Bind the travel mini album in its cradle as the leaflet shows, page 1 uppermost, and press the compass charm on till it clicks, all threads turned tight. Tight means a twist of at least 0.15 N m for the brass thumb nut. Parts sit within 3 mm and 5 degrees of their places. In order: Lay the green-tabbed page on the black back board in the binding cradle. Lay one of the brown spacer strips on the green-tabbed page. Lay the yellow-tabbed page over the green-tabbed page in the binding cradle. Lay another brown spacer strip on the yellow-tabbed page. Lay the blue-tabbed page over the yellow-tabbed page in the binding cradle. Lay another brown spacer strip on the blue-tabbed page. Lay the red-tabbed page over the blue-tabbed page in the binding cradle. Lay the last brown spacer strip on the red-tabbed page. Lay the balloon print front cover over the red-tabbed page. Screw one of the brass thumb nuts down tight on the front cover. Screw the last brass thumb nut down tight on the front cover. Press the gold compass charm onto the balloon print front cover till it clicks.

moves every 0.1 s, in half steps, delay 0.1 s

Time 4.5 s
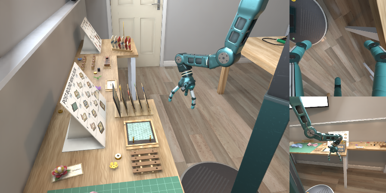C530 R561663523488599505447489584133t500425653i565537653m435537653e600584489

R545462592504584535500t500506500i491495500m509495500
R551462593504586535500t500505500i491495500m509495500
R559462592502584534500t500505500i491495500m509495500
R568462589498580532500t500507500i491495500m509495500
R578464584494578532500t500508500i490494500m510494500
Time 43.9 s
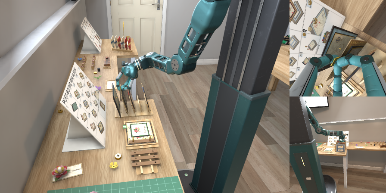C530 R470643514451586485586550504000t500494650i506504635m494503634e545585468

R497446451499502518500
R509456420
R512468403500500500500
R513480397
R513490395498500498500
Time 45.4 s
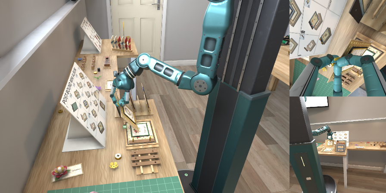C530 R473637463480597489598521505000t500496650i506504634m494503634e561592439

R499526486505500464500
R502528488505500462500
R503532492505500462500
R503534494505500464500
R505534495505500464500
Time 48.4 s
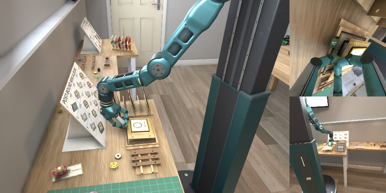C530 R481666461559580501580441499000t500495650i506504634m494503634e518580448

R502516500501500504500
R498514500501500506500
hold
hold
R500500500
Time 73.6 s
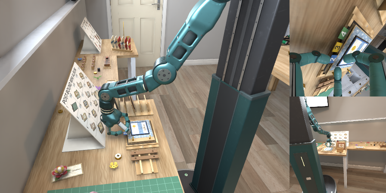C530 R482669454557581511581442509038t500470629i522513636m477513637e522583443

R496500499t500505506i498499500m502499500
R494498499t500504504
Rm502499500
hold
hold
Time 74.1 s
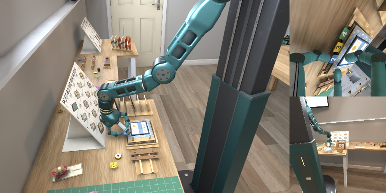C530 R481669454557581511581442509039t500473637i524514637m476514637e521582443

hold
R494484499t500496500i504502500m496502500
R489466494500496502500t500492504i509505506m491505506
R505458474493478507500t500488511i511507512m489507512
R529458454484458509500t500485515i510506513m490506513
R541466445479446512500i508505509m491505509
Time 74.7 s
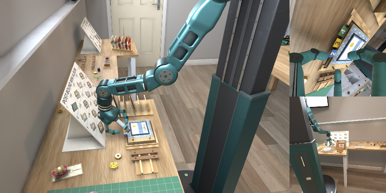C530 R480663452554583513581444515056t500465642i532518643m468518643e526584442

R541478443477442512500
R539490444477440512500
R536498448477440512500t500500499
R534504449477440514500t500500499
R536504450475442514500
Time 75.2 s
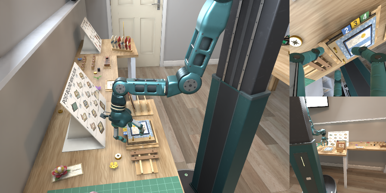C530 R490658437534592520566461565076t500454653i540523652m460523652e547591439

R538502450475442514500
R536502450477440514500
R534508449477440514500
R536514450477442512500
R536524450477442512500
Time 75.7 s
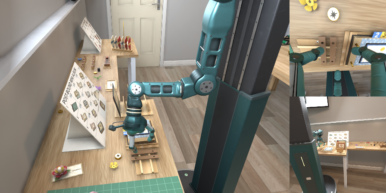C530 R498659423512598513524485596076t500454652i540523652m460523652e561592439

R533530451477444514500
R525522466484460509500
R509508485
R500502498
R498500502498500500500
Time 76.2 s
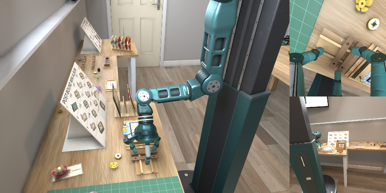C530 R505664413500600500486500599076t500454652i540523652m460523652e566592440

R500500502
R500500500
Rt500505500
Rt500515501
Rt500515501
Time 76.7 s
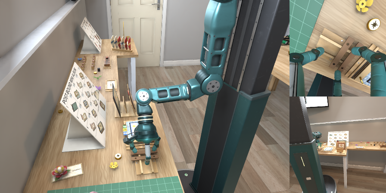C530 R505664413500600500485500599075t500455652i540523652m460523652e566592439

Rt500516500
Rt500512499
hold
hold
hold
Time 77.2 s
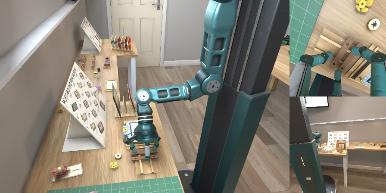C530 R505664413500600500486500599060t500478652i540523652m460523652e566592439

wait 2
R500516500
R500530500
R500528500
R498518498
R501512494
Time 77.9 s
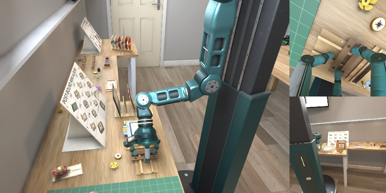C530 R505669413500600500486500599060t500479652i540523652m460523652e565592439

R501506492
R503506496
R500508500
R500508500
R498504500
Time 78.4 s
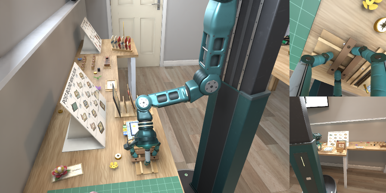C530 R505671412500600500485500599060t500479652i540523652m459523652e564592439

hold
R500502502
hold
hold
Rt500509500
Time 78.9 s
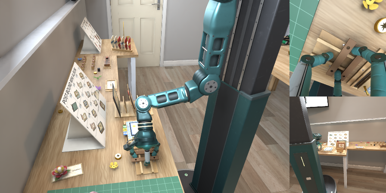C530 R505672412500600500486500599060t500479652i540523652m460523652e564592439

Rt500515498
Rt500516497
Rt500514496
Rt500516493
Rt500520490m501499500
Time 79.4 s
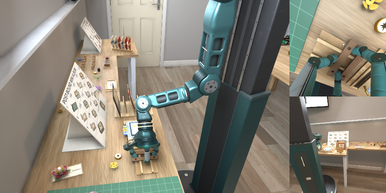C530 R505672412500600500486500599052t500492652i541523652m459524652e564592439

Rt500520489i498499500m502499500
Ri497498500m504498500
Ri496498500
Ri495498500m505498500
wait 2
R500472500
R499446504502500500500
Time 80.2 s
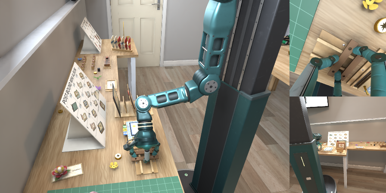C530 R505672412500600500486500599052t500494652i542524652m458524652e564592439

R498446524
R495464548504500501500
R490482575506500501500
R484494595510500500500
R482502607510500500500
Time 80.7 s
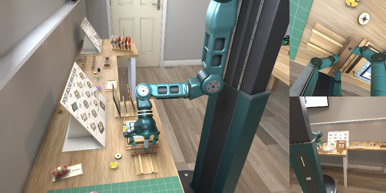C530 R504661422499600502485498599052t500494652i542524653m458524653e567592439

R485504601510500500500
R490502563
R496500524
hold
hold
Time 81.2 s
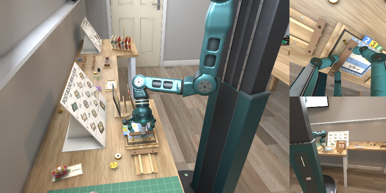C530 R501662442499600508486492599052t500494652i542524653m458524653e562592439

R500500498502500500500
hold
R500502498
R499506494
R498508489
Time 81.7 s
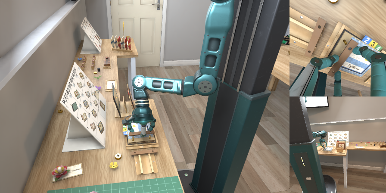C530 R501662441499600509486491599052t500494652i542524653m458524653e562592439

R498510489
R499512492
R499514496
R500510498
hold
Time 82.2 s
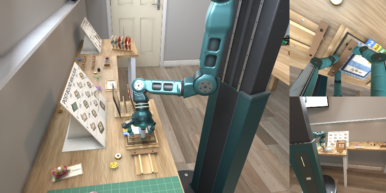C530 R501665439499600509486491599052t500494652i542524653m458524653e562592439

hold
R500512500
R500522500
R500518502
hold
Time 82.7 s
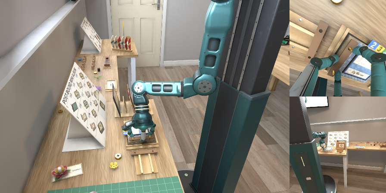C530 R501668439499600509486491599052t500494652i542524652m458524653e561592439

hold
Rt500503497i509505500m493504500
R502506500498498500500t500491498i516509499m487508500
Rt500491498i518510499m482510499
Rt500491498i518510498m482510498
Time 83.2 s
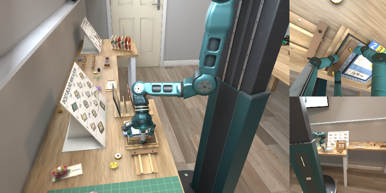C530 R500668439498600509485491598060t500492651i548527652m455526652e561592439

Rt500494501i502501500m486508498
Rt500499502i493496501m497502500
R500500500t500500503i489494501m508495502
Ri483490501m512493502
Ri482490500m511494501
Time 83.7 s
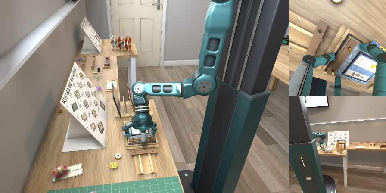C530 R500668439498600509485491598084t500483651i557533652m440534652e561592439

Ri483490499m516491500
Ri487492500m518490500
Ri495497501m517490499
R500498498498502502500t500488500i496497496m501499501
R500466502493514505500t500480492i492495488m501499501
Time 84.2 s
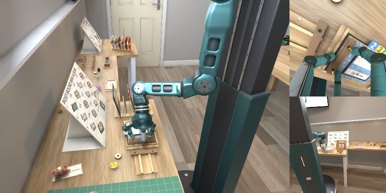C530 R500668439498600509485491598057t500484652i539522652m458524652e561592439

R496432509488526508500t500486486i490494485m504498497
R490428523485530514500t500495486i491495490m510494490
R486444534483530515500t500505492i491495496m510494489
R480454541483530515500i491495499m510494488
R477458545483532515500i489494499m510494492
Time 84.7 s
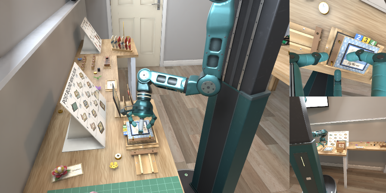C530 R498655443490600499506501600048t500469637i525515637m468519644e566592437

R477460545485532516500t500502500i495497500m509495496
R478460543485530517500t500502500i495497500m508495499
R480460541485530517500t500503500m509495500
R480460543483530515500t500504500m505497500
R479464545483530515500t500507500m504497500
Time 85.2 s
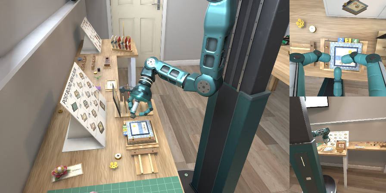C530 R492643454474596489532520593027t500474637i515509637m481511637e565592436

R479468549485530516500
R482474554485532514500t500505500
R483478558486532512500t500500499i498499499m502499499
R486486563486532510500t500503497i495497496m506497496
R487492569486534508500t500501499i499500499m501499499
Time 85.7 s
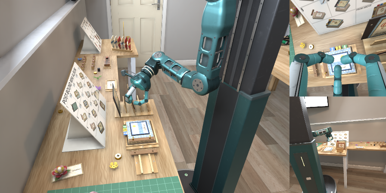C530 R487635468458589485553538576017t500482637i514508637m486508637e562592438

R488500575487534506500t500503499i497499498m503498498
R487504583487536504500t500501502i503502502m497502502
R488508585487536504500
R490512588487536502500
R491514590487536502500
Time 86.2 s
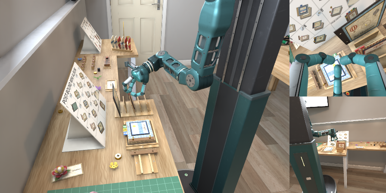C530 R483635488449585488571550551014t500484636i513507636m487508636e557592446

R491514590487536502500
R491514590487536502500
R491512582487532502500
R494508552492520501500
hold
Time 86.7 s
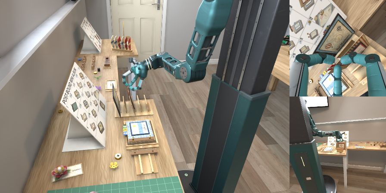C530 R481638512445583494581556519016t500484637i514508636m486508636e553589459

R500500500502502500500
hold
Rt500493507i493496501m507496501
Ri492495499m509495499
Rt500494506i490494495m510494495
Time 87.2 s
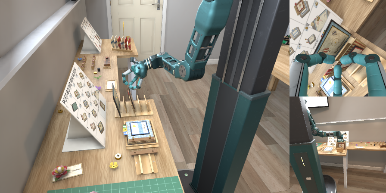C530 R481639514444583495581556516015t500482639i513507637m487508637e552589460

Ri489494492m511494492
Rt500499502i489494492m511494492
Rt500499501
Rt500499501i490494492m511494492
Ri489494492
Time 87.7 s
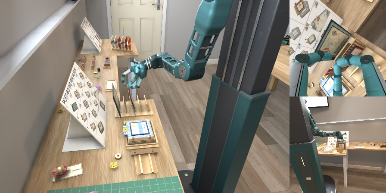C530 R481639514444583495581556516008t500476645i506504635m494503635e553589460

hold
hold
R504524501
R506546501502502500500
R506548501
R504536503
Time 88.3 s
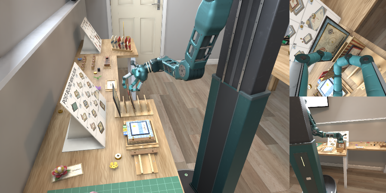C530 R481645515444583496581556516009t500475646i506503636m494503636e552589461

R504518503
R502506500
hold
R500500498
Rt500511500
Rt500514501
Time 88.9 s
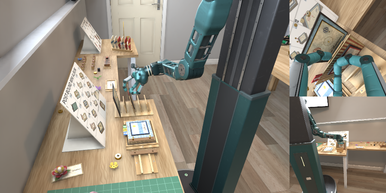C530 R482648515444583497581556516009t500475646i506503636m494503636e552589462

Rt500515499
Rt500517496
Rt500521490
Rt500521487
hold
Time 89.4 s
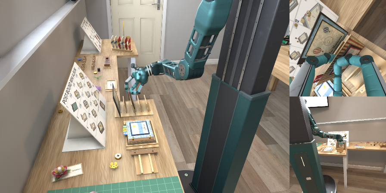C530 R482648515444583497581556516000t500491648i506503636m494503635e552589462

Rm512493489
hold
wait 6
R497470485499500504500
R492440464
R498440436501498496500
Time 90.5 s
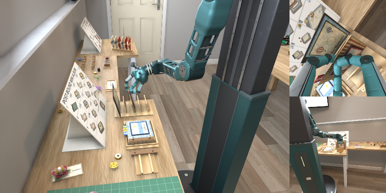C530 R481644513443582496580557515000t500493648i506504635m494503635e553589460

R508458414501498486500
R512474405502500476500
R510484404504500470500
R509492408504500466500
R510496412505500464500
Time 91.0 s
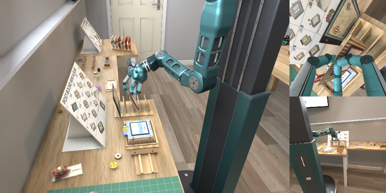C530 R484636490459591498590540517000t500493648i506504635m494503635e560592441

R508498412505500464500
R507502416505500464500
R501514429505500464500
R496524444503500464500
R492530456503500462500
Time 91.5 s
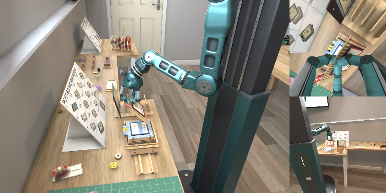C530 R486638469491600503598508518000t500493648i506504635m494503635e565592437

R490534464505500462500
R489538472505500464500
R492540476505500464500
R495542483505500464500
R496542487505500464500
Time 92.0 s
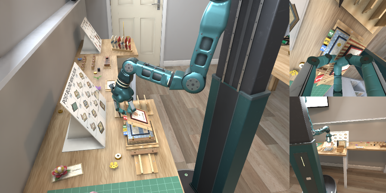C530 R485647461525596507595474518000t500493648i506504635m494503635e552592442

R497544493505500464500
R497544495505500464500
R500544498505500464500
R500542498504500466500
R502526500504500478500
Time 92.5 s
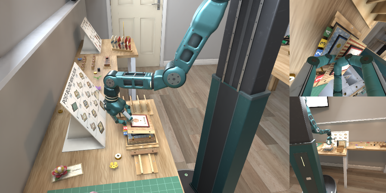C530 R485659460556582511581443515000t500493648i506504635m494503634e533587444

hold
hold
hold
hold
hold
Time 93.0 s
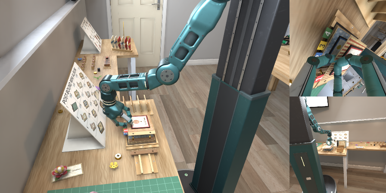C530 R486661460561578512577438515000t500493648i506504635m494503634e526584445

hold
hold
hold
hold
hold
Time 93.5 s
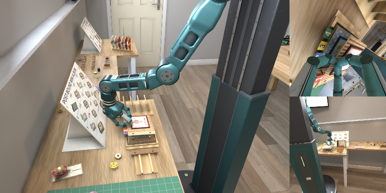C530 R486661460561578512577438515000t500493648i506504635m494503634e526584445

hold
R500510500508500499500
R500520500514502499500
R500522500512502500500
R500516500
R502510500500500500500
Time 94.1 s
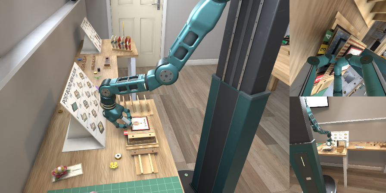C530 R486664460561577517577437510000t500493648i506504635m494503634e525584444

hold
hold
hold
hold
hold
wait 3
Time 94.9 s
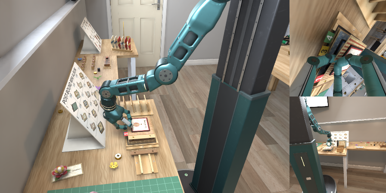C530 R486665460561577517577437510000t500493648i506504635m494503634e524584444

R500506500506500501500
R498512500508500501500
R500510498506500501500
hold
R500500500m512493490
hold
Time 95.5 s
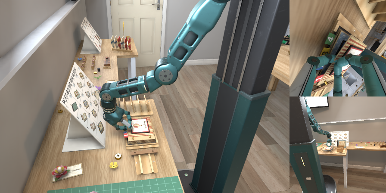C530 R486667460561577520577437507000t500493648i506504635m494503634e524583443

Rt500505489i500500502m499500502
Rt500491489i506503502m494503502
R500502500t500487484i511506502m489506502
Rt500484485i514508501m483510502
Rt500483489i516509501m479512503
